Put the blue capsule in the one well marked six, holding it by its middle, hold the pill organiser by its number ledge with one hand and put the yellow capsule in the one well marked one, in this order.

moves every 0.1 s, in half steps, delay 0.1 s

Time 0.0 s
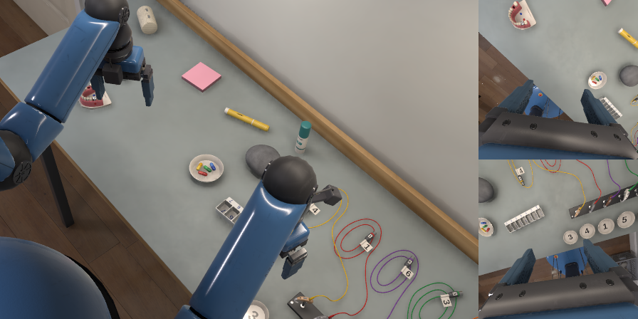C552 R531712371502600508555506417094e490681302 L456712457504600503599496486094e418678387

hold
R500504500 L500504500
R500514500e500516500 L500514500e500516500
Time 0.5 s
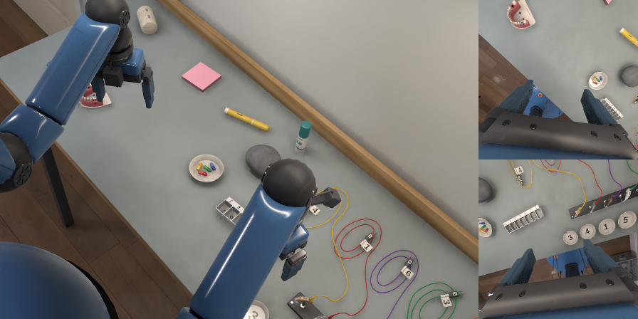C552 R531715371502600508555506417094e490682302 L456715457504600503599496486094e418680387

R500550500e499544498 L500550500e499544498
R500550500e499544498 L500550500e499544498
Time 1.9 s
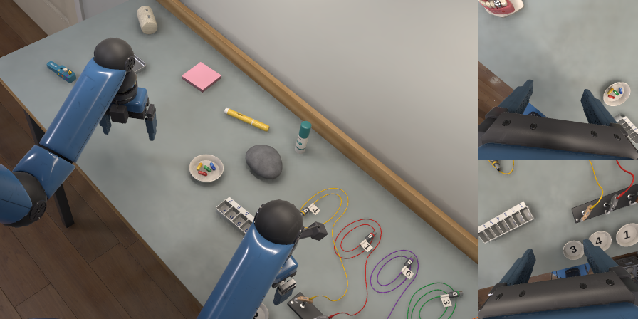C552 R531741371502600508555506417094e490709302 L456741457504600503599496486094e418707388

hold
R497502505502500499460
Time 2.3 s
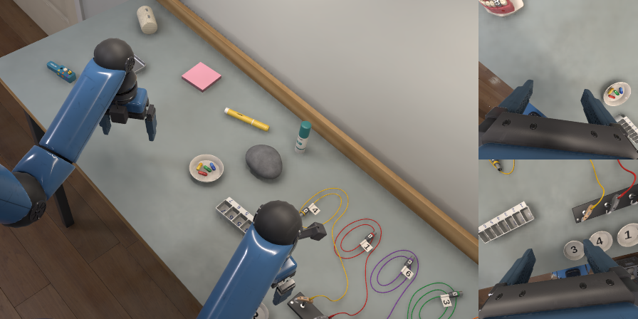C552 R530741372503600509556506417094e490709302 L456741457504600503599496486094e418707387

R468508566514488479500
R465508576518486478460 L498500501
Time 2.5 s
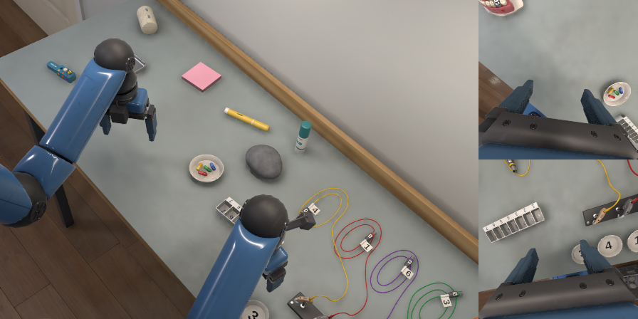C552 R527742379509599514560506420075e488709303 L456741457504600503599496486094e418707387

R466510578518484476460
R468510577518484476460
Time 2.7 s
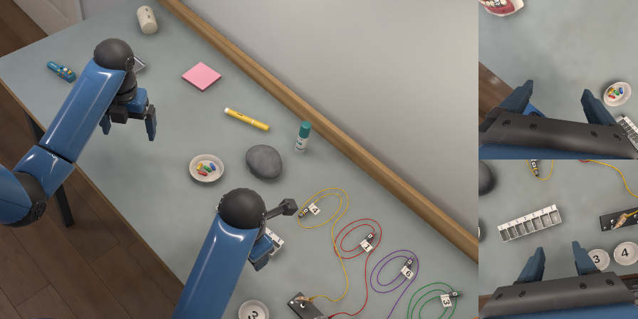C552 R523743387517596521565505424054e486710303 L456741457504600503599496486094e418707387

R466510578520484477460
R466508578520484477460
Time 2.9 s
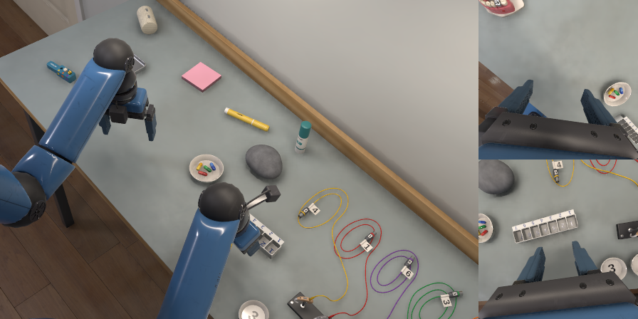C552 R520744396524593528570504429054e483709305 L456741457504600503599496486094e418707387

R466508578518484476500
R466508578518486476472
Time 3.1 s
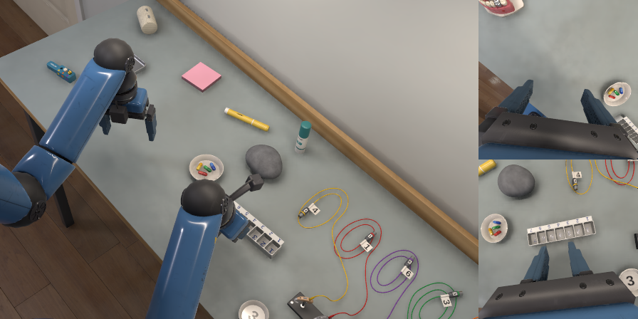C552 R516745404530588536574502433032e481709306 L456741457504600503599496486094e418707387

R466510578520486477500
R468510579520484477500
